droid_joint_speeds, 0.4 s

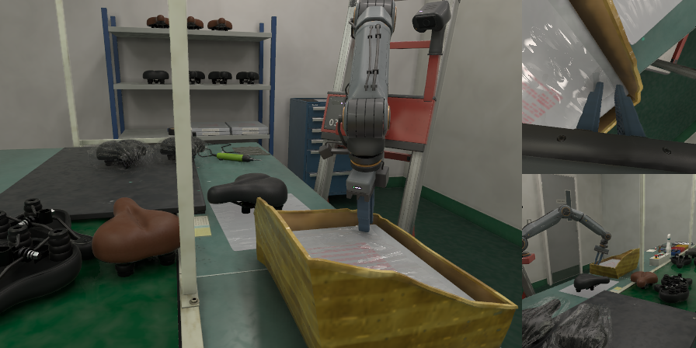R joints -22 54 74 5 74 -78, 612 251 85, -36 -6 -93, -92 -12 36, 20. Torso joints 646. Camera 1402 536 423, -77 -58 -27, -61 79 1

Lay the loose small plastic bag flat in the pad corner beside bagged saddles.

[0.00, -0.01, 0.01, 0.00, -0.01, -0.01, 0.90, 0.000]
